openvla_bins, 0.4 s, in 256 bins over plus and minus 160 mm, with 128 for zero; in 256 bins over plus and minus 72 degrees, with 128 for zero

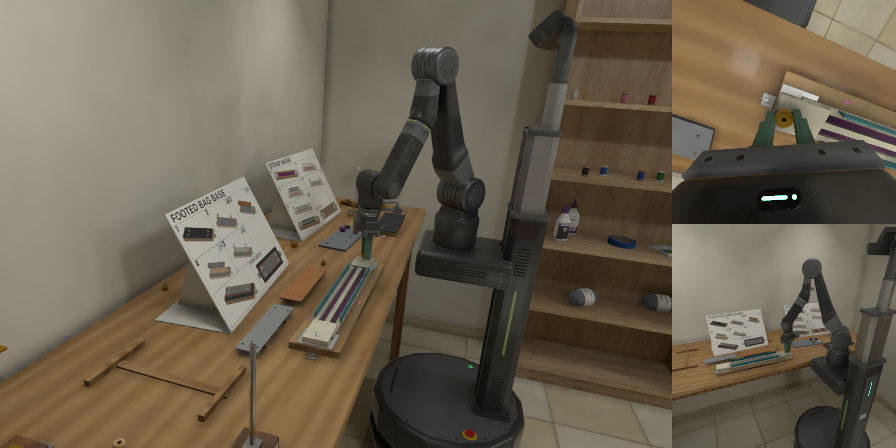R 93 91 1414, -6 95 31, 15 32 -94, 25. Base. Camera 571, 6 -95 -31

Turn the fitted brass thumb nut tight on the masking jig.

128 128 128 123 207 154 1 128 128 128
